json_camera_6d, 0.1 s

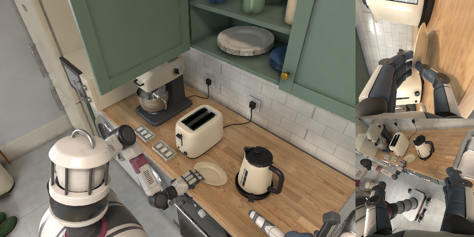R 242 252 591, 4 -1 100, 90 43 -3, 126, tips 0 -75 145, 23 74 147, 0 74 147, -23 74 147. L 103 288 1274, 82 -32 48, -4 80 60, 0, tips 0 8 144, 23 -9 147, 0 -8 147, -23 -8 147. Camera 2045, -8 -75 -66
{"right": {"position": [0.242, 0.252, 0.591], "rotation": [0.426, -0.904, -0.022, 0.904, 0.427, -0.031], "gripper": 0.126, "thumb": [0.000, -0.075, 0.145], "index": [0.023, 0.074, 0.147], "middle": [0.000, 0.074, 0.147], "ring": [-0.023, 0.074, 0.147]}, "left": {"position": [0.103, 0.288, 1.274], "rotation": [0.571, 0.512, -0.642, -0.040, 0.798, 0.602], "gripper": 0.000, "thumb": [0.000, 0.008, 0.144], "index": [0.023, -0.009, 0.147], "middle": [0.000, -0.008, 0.147], "ring": [-0.023, -0.008, 0.147]}}

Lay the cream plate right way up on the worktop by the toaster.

{"right": {"position": [0.241, 0.252, 0.591], "rotation": [0.426, -0.904, -0.022, 0.904, 0.427, -0.031], "gripper": 0.126, "thumb": [0.000, -0.075, 0.145], "index": [0.023, 0.074, 0.147], "middle": [0.000, 0.074, 0.147], "ring": [-0.023, 0.074, 0.147]}, "left": {"position": [0.104, 0.294, 1.279], "rotation": [0.571, 0.514, -0.641, -0.095, 0.816, 0.570], "gripper": 0.000, "thumb": [0.000, -0.014, 0.133], "index": [0.023, 0.009, 0.137], "middle": [0.000, 0.011, 0.137], "ring": [-0.023, 0.010, 0.138]}}
